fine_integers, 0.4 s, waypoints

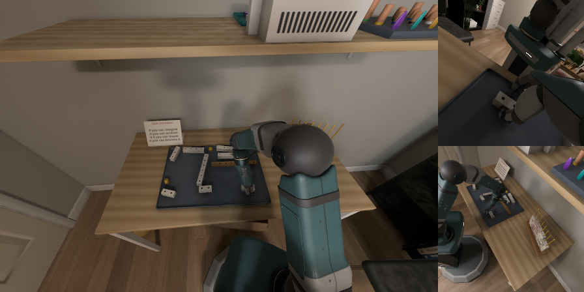R 354 216 786, 8 -17 -98, -90 -45 0, 35, tips 15 22 124, 24 72 125, 7 72 125. Base. Head 26 49. Camera 11 207 1437, 60 28 -75, 43 -90 0
35373,21598,78630,25796,-15962,2374,3464,1451,2217,12437,2405,7190,12500,683,7172,12488,0,0,0,4453,8485

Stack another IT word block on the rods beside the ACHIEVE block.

35385,21591,78638,25787,-16002,2442,2193,1507,2946,12437,2406,6510,12503,682,6493,12491,25,0,9,4459,8485
